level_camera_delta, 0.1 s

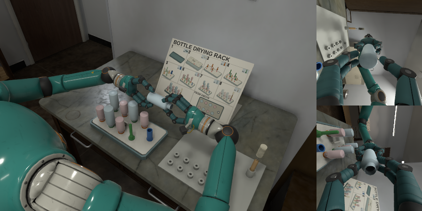R 39 530 611, -78 0 62, 1 -100 1, 32, tips 0 -25 145, 12 25 146, -12 24 146. L -20 527 657, 79 -1 -62, -1 -100 0, 47, tips 0 33 145, 12 -32 147, -12 -32 147. Base. Camera 1508, 1 66 75, 100 -1 0

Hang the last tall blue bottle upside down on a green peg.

R500500500500500500485t500516495i500489497m500488497 L503500498500500500491t500495500i500506500m500505500
